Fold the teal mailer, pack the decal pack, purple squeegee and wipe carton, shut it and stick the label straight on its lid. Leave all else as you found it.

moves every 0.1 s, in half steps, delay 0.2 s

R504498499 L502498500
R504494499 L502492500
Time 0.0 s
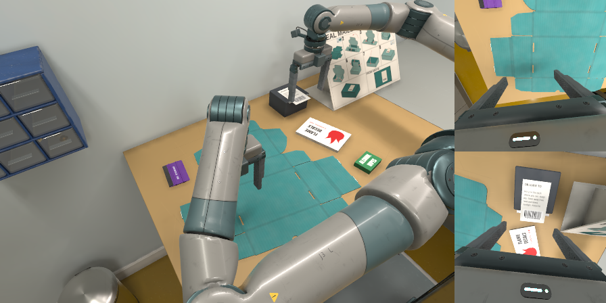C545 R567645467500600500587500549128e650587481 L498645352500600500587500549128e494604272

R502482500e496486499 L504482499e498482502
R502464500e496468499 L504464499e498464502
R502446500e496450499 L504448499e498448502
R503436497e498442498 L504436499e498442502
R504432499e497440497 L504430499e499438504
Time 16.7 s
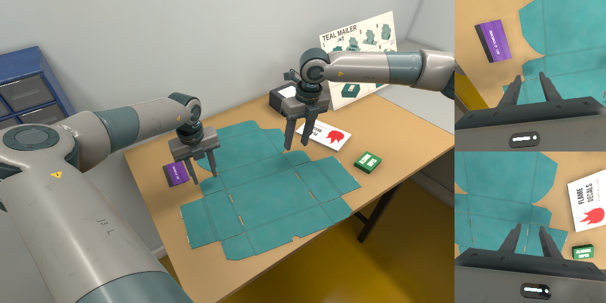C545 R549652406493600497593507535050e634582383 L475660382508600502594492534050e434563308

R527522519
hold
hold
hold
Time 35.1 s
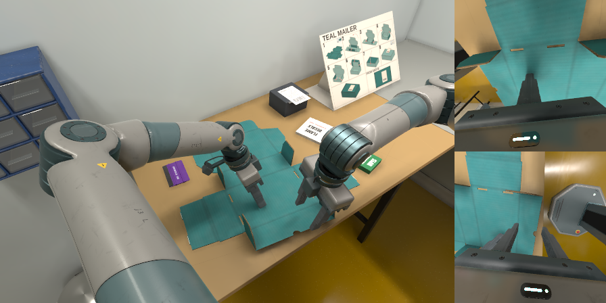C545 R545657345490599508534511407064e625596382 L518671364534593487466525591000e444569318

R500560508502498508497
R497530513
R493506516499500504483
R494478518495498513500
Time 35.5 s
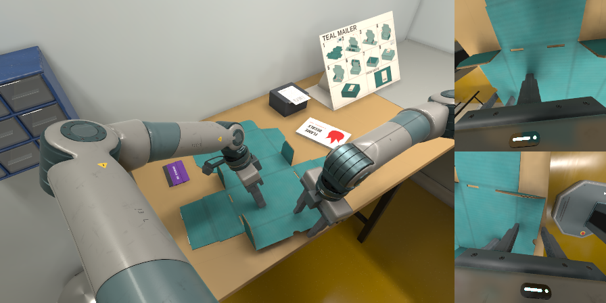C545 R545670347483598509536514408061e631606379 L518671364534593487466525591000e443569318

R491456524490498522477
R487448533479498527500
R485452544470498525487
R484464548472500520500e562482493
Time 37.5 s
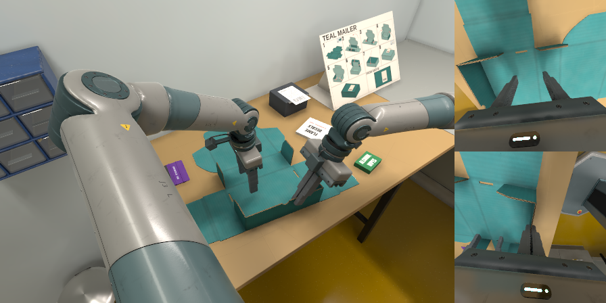C545 R540660358463592486537501407002e649602377 L507664383505600507463495593084e454553323

L450502517493500504500
L435510483
L419518466
L434516469
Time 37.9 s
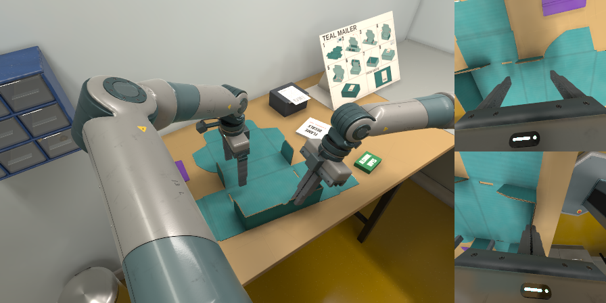C545 R540660358463592486537501407002e649602377 L495664390500600500464500593107e456557325

L466510483
hold
hold
hold
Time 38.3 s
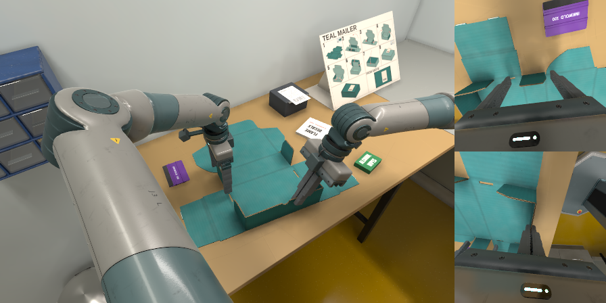C545 R540660358463592486537501407002e650602377 L487666387500600501464500593107e450558321

hold
hold
L498500500
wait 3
R500524498 L502498491
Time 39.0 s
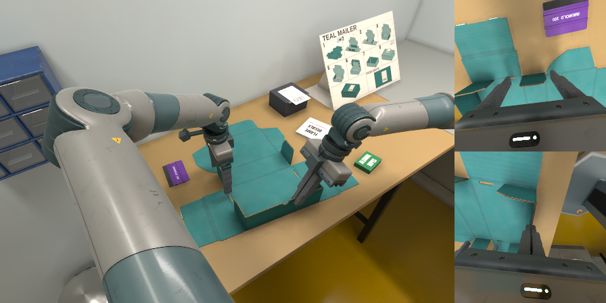C545 R540660358463592486537501407002e650602377 L487666387500600500464500593107e450558321

R500524500 L507494484498500500493
R498524502 L508486480
L506480482
L507472484500498502500
L508466480498498502492
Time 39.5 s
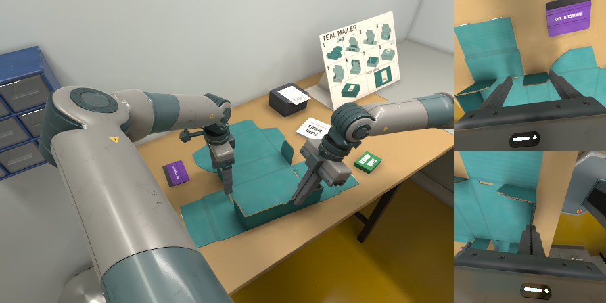C545 R540660358463592485537500407002e649602377 L488665384500600500464500593101e449556320

L512458471
L514458462497500503485
L519462453
R498524502 L523472444494500501479
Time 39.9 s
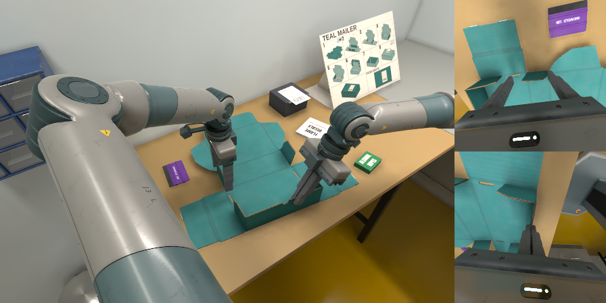C545 R540660358463592484538499407003e649602377 L489659382498600501463499593094e449551319

L524486438494498501500
L524500438494498501484
L519510445
L519516453496500501493
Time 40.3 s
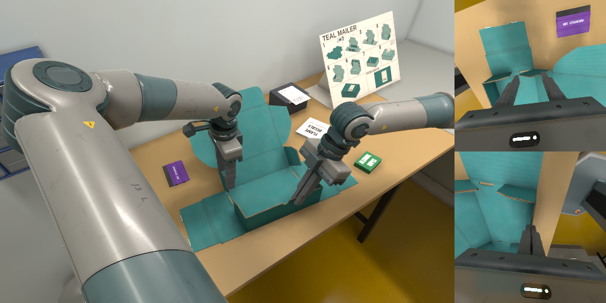C545 R540660358463592484539499408003e649602377 L492653374496600501463498593060e447545316

L516520460496498501500
L515522464e495520503
L510522471e492522502
R498522502502506498520 L508524478498500500500e495526505
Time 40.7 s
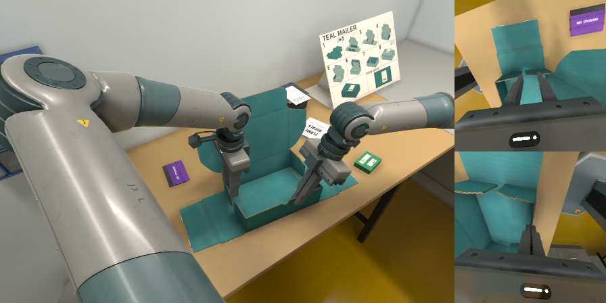C545 R540660358463592484539499408003e649602377 L496655365495600499462499592038e447544315

R500512502 L503528487e499520506
R500492502503504497500 L504536489496500499497
R511446502508500488500 L503536487
R522420506513498475500 L503536487
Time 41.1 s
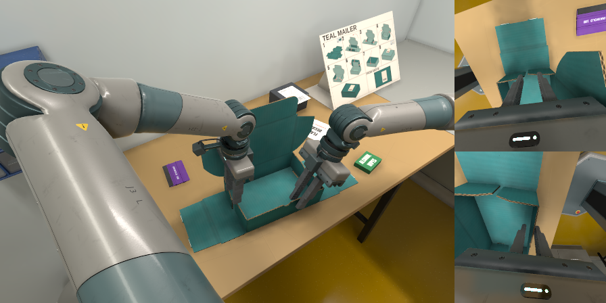C545 R540662358464592485537499407023e649602377 L497656363494600500461497592038e446545315

R530422514514492470500
R535440521513482475495
R541466528511470483500
R544484532510462492497
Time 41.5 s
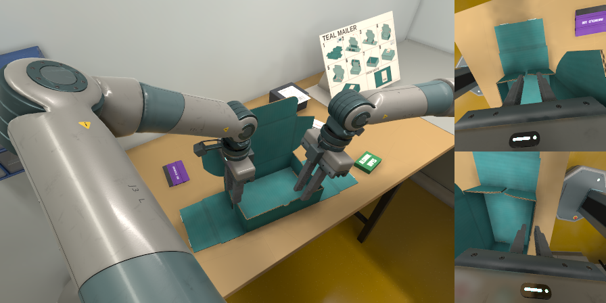C545 R544651359474596490539501408023e644593381 L497656363493600501461496592036e446545315

R544496534509458494500
R544502534507458496497
R542502534507458496500
R542502536509458496500e536486494
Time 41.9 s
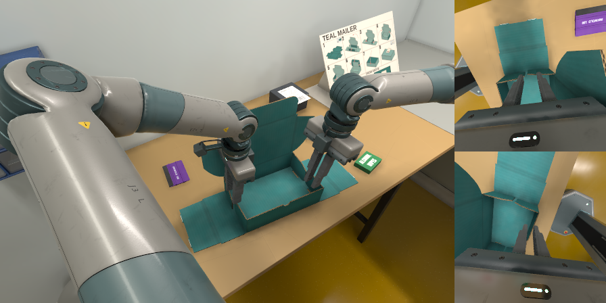C545 R551647365484598493557503418016e646587381 L497656363492600502461496592036e447545315

R542502536509458496500e529486494
R544502536509458496496e533484493
R544500536507458496500e531490491
R544502536507458496500
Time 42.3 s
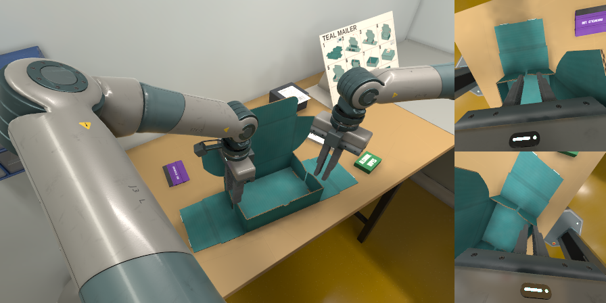C545 R559647371487599494577506436013e652585380 L497656363492600502461496592036e447545315

R542502536507458496500
R542502534509456496493
R542502534509456496500
R542504536509458496500
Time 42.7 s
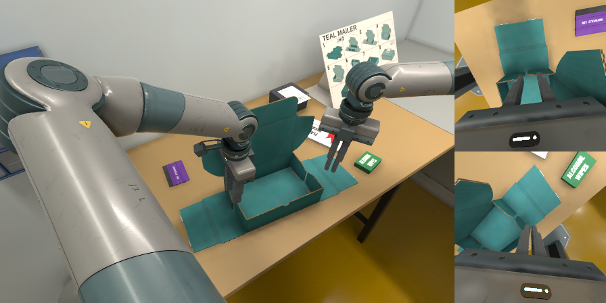C545 R567648377491599496591507459007e658583378 L497656363492600502461496592036e447544315

R545510538507458496500
R545518538505458495500
R547530539505456495500
R547540539503456495500
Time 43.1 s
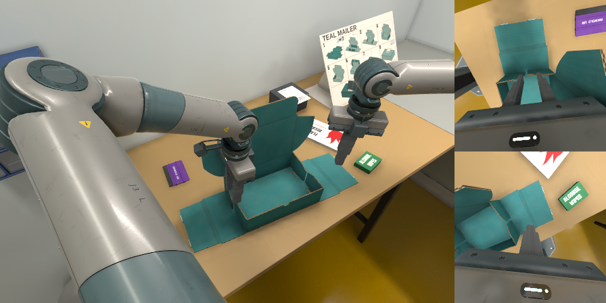C545 R575648384493600499599506485000e664583376 L497656363492600502461496592036e447544315

R550550541503456495500
R550556541503458495500
R551560540503458493500
R549556539501460494500
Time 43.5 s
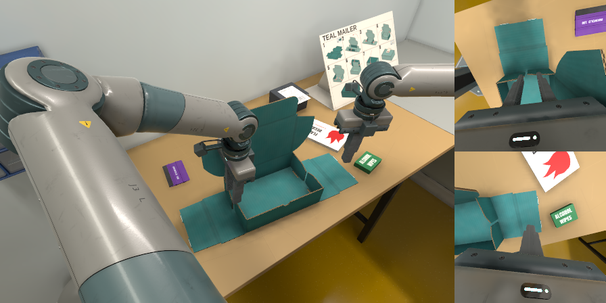C545 R585656392497600499599503516000e670586373 L497656363492600502461496592036e447544315

R532538528501472496500
R515518513
R502504502502496500500
hold
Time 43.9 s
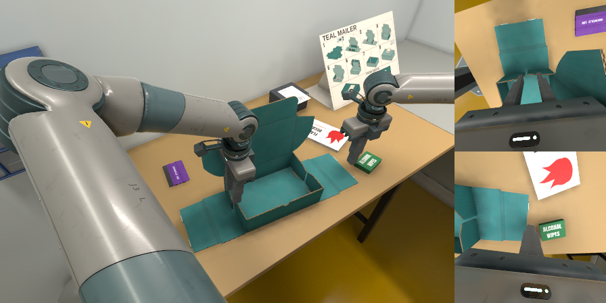C545 R593665398500600499594501535000e673588371 L497656363492600501461496592036e447544315

hold
hold
R498498500
R496498501
R494496501
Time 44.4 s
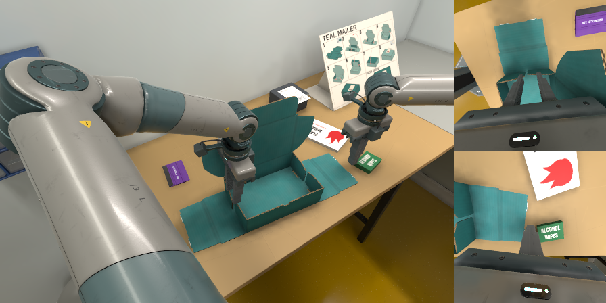C545 R593666398500600500593500537000e673588371 L497656363492600501461496592036e447544315

hold
hold
hold
R496524501500498500500
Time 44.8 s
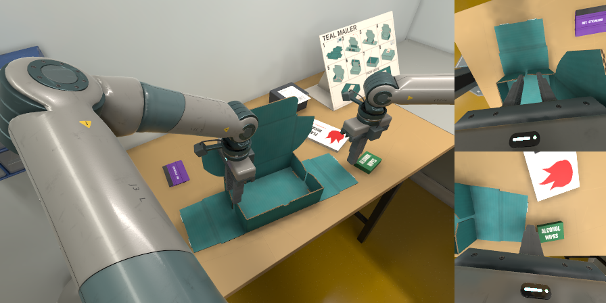C545 R593665398500600500593500537000e673588371 L497656363492600501461496592036e447544315

R495546503500494500500
R495552503e485516505
R494536501e487510505
R487518497
R482504492
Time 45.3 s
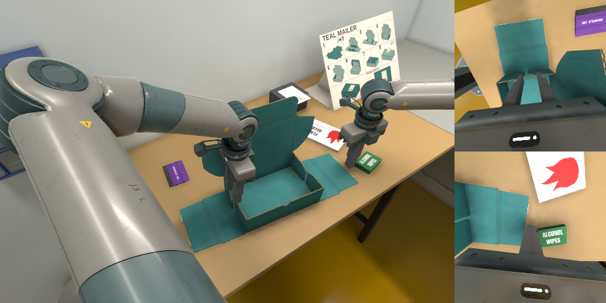C545 R592671399500600500592500539000e672591372 L497656363492600501461496592036e447544315

R482502492
R487500495
R487488495
R486474493
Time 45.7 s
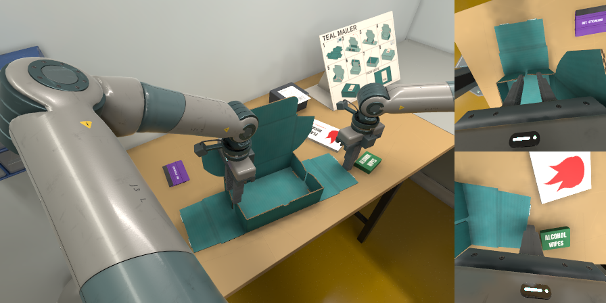C545 R591673398500600500592500539000e670591372 L497656363492600501461496592036e447545315

R482458492
R475450489
R468448486
R462450484
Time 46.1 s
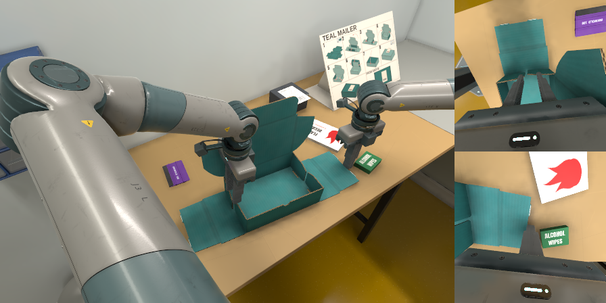C545 R590668398501600501592499539000e669588373 L497656363492600501461496592036e447544315

R455460481
R448472478
R446494477
R446514477
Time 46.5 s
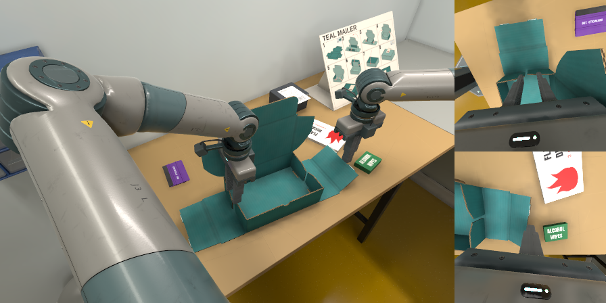C545 R586660396501600501592499539000e667586375 L497656363492600501461496592036e447545315

R453534479
R459538482
R464516485
R468486486
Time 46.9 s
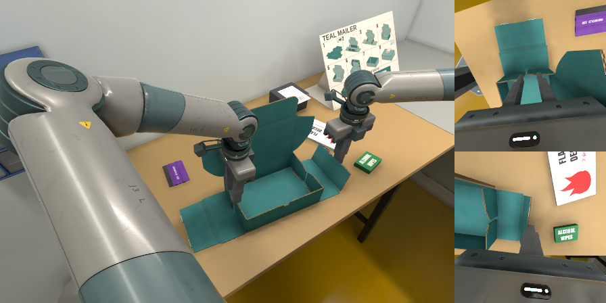C545 R578661393500600500592500539000e660587377 L497656363492600502461496592036e447545315

R464458485
R457448482
R444448477
R435452471
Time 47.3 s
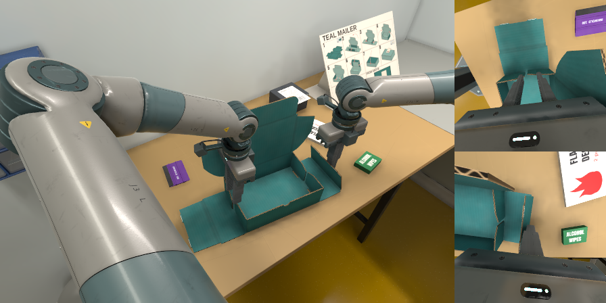C545 R572661390500600500592500539000e656588378 L497656363492600501461496592036e447545315

R432460469507500505500
R436470469516500507515
R447484470527500511500
R457496472533500513525e480498504
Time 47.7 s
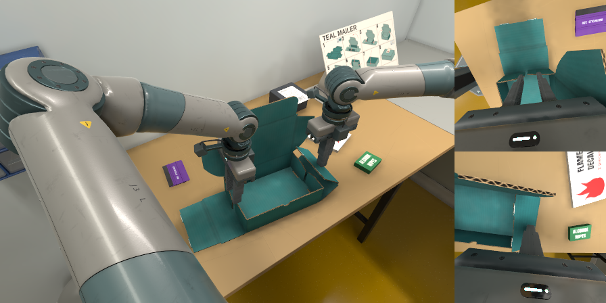C545 R562653386499600501592500539000e647584381 L497656363492600501461496592036e447545315

R468508476536500517500
R475516479539500518515
R477524480534500517500
R479528480532498514495
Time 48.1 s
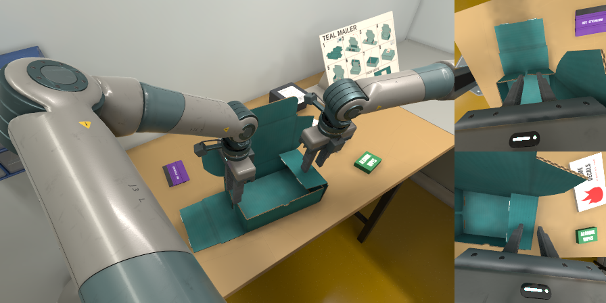C545 R554651381492598520592499539039e643583382 L497656363492600502461496592036e447544315

R482532483525498511500
R487534486520498508497
R492538490516500507500
R494542491511500506496
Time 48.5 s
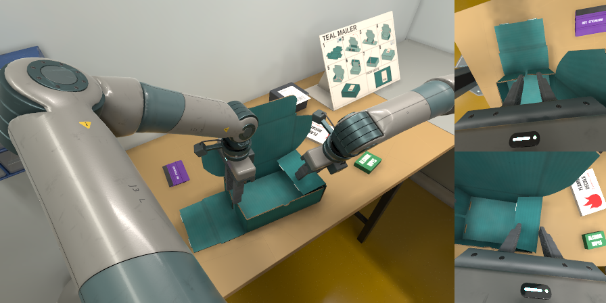C545 R551654379483590540592500539050e641589382 L497656363492600502461496592036e447545315

R501540496507500503500
R506540499502500502489
R511536506
R512536508498500500490
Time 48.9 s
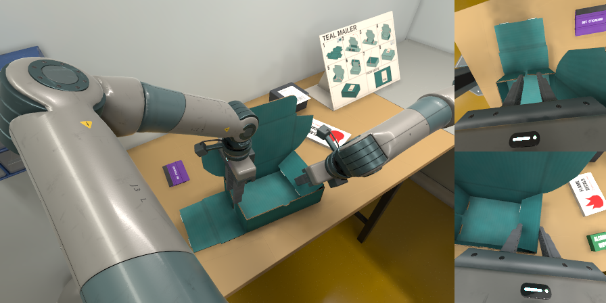C545 R551660377479585549592500539044e640595381 L497656363492600502461495592037e447545315

R517526513500500500485
R515524511500500498490
R512520510498500498490
R508518510497500497490
